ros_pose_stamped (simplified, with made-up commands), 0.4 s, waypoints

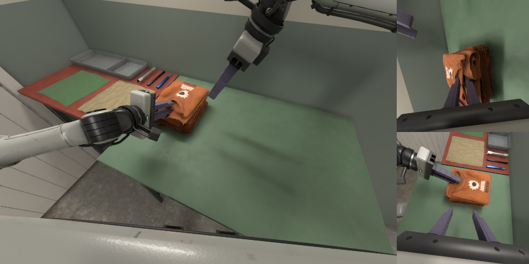R 517 -19 985, 14 40 -91, 95 -32 0, 60. L 526 148 886, 82 -28 -50, -47 16 -87, 16. Base. Head 5 52. Camera 145 6 1236, 61 5 -79, 9 -100 0
right_pose: {position: {x: 0.5165, y: -0.0190, z: 0.9854}, orientation: {x: -0.793, y: -0.569, z: -0.177, w: 0.127}}
right_gripper: {position: 0.0597}
left_pose: {position: {x: 0.5258, y: 0.1480, z: 0.8865}, orientation: {x: -0.502, y: 0.704, z: -0.409, w: 0.291}}
left_gripper: {position: 0.0165}
base: {forward: 0.0000, left: 0.0000, turn_left: 0.000}
head: {pan: 0.086, tilt: 0.908}

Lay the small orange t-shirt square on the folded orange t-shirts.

right_pose: {position: {x: 0.5165, y: -0.0191, z: 0.9853}, orientation: {x: -0.793, y: -0.569, z: -0.177, w: 0.127}}
left_pose: {position: {x: 0.5225, y: 0.1495, z: 0.8807}, orientation: {x: -0.502, y: 0.704, z: -0.409, w: 0.291}}
left_gripper: {position: 0.0105}
head: {pan: 0.083, tilt: 0.908}
